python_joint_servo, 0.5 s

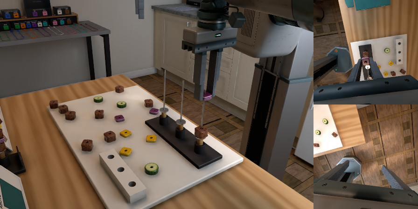R joints -19 128 24 123 -58 72 -130, 450 -369 294, 0 0 -100, -14 -99 0, 128. L joints 101 70 -89 124 -81 97 -20, 468 376 210, 0 0 -100, 96 27 0, 30. Torso joints 723. Base. Camera 775 934 496, -27 -85 -46, -95 30 1
right.servo_j([-0.325, 2.239, 0.423, 2.144, -1.016, 1.258, -2.270])
right.gripper.move(0.128)
left.servo_j([1.761, 1.215, -1.555, 2.160, -1.407, 1.695, -0.346])
left.gripper.move(0.030)
torso.move(0.723)
base.move(0.000, 0.000, 0.000)

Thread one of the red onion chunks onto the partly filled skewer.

right.servo_j([-0.323, 2.238, 0.423, 2.143, -1.014, 1.260, -2.271])
left.servo_j([1.624, 1.229, -1.657, 2.186, -1.578, 1.531, -0.345])
left.gripper.move(0.029)
torso.move(0.722)
